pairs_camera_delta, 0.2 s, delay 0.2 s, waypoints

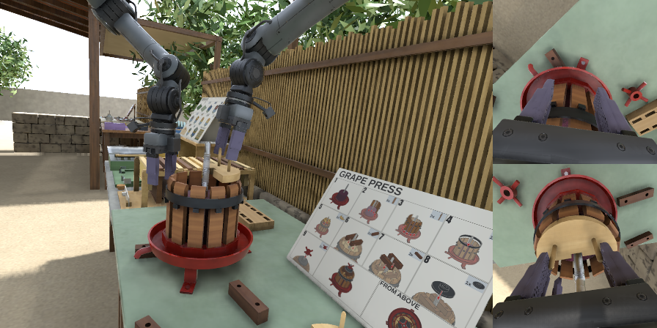R -54 -29 728, -27 96 8, 46 20 -87, 73. L -231 38 768, -9 98 18, 37 -13 92, 60. Base. Camera 396, 9 -98 -18

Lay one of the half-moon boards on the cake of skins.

R: position x=-12 y=+6 z=-5 rotation rx=+0.0 ry=+1.0 rz=-0.1 grip=-10 | L: position x=+0 y=+0 z=+0 rotation rx=+0.2 ry=-0.5 rz=+0.1
